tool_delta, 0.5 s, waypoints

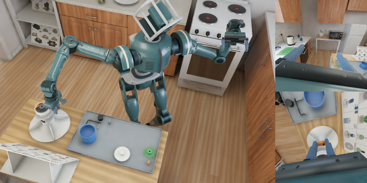R -435 1155 835, 0 100 0, -24 0 -97, 26. L 577 816 1041, -22 7 -97, -96 17 23, 110. Base. Camera 1394, 3 76 65, 100 -4 0

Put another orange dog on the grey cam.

R417482500500499521494 L500500501 B500500500
